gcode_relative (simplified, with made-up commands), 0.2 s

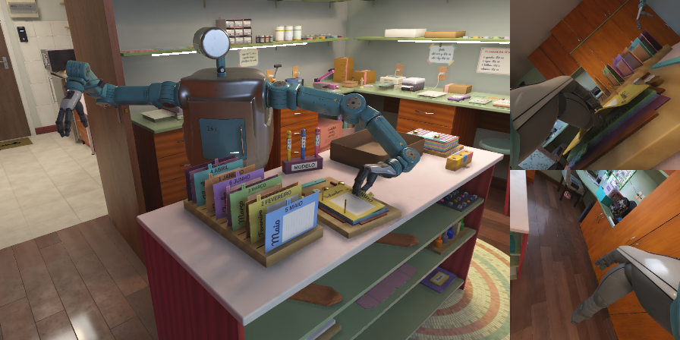R 432 -477 1049, 0 0 -100, 100 0 0, 96, tips 15 -12 123, 21 106 124, 4 106 125. L 457 538 860, 42 -52 -74, -47 57 -67, 1, tips 15 -37 124, 21 -53 126, 4 -52 125. Base. Camera 1563 395 1385, -91 -17 -38, -17 99 -3

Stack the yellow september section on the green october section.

T2 G91 G1 X0.0 Y0.0 Z0.0 A0.0 B0.0 C0.0 S3.6
T2 M100 (thumb) -0.4 2.2 0.6
T2 M100 (index) 0.1 -1.9 0.1
T2 M100 (middle) -0.1 -2.0 0.1
